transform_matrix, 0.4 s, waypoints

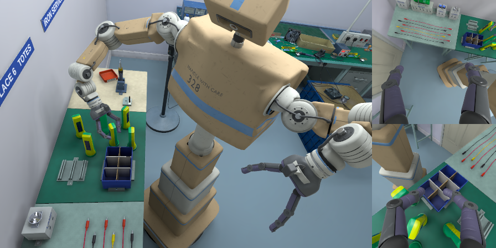R 304 -291 202, -7 71 -70, 100 10 0, 38, tips 0 -28 146, 0 27 147. L 278 338 566, 42 -27 -87, -44 -90 7, 126, tips 0 75 146, 0 -74 147. Base. Camera 643 314 1076, -56 -37 -74, -70 70 17
right matrix: -0.066 0.995 -0.073 0.304 0.693 0.098 0.715 -0.291 0.718 -0.004 -0.696 0.202; gripper: 0.038; thumb: 0.000 -0.028 0.146; index: 0.000 0.027 0.147
left matrix: 0.794 -0.439 0.420 0.278 -0.352 -0.896 -0.271 0.338 0.495 0.067 -0.866 0.566; gripper: 0.126; thumb: 0.000 0.075 0.146; index: 0.000 -0.074 0.147
base: 0.000 0.000 0.000

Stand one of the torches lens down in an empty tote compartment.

right matrix: -0.065 0.995 -0.073 0.304 0.692 0.098 0.715 -0.291 0.719 -0.004 -0.695 0.202
left matrix: 0.793 -0.439 0.422 0.279 -0.352 -0.896 -0.270 0.338 0.497 0.066 -0.865 0.566
base: -0.020 0.009 -0.191
